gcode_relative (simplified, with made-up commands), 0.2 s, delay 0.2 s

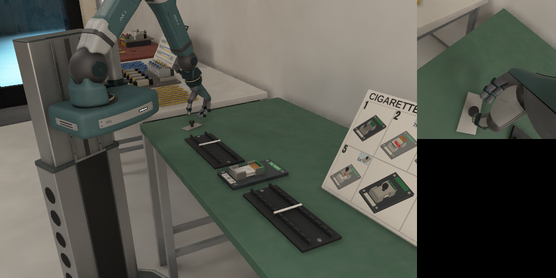R 42 460 59, -29 -26 -92, 39 85 -36, 31, tips 15 24 124, 23 70 126, 6 70 125. Base. Camera 1107 -672 590, -61 69 -38, 76 64 -6

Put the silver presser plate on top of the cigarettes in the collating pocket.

G91 G1 X-0.5 Y0.0 Z-1.5
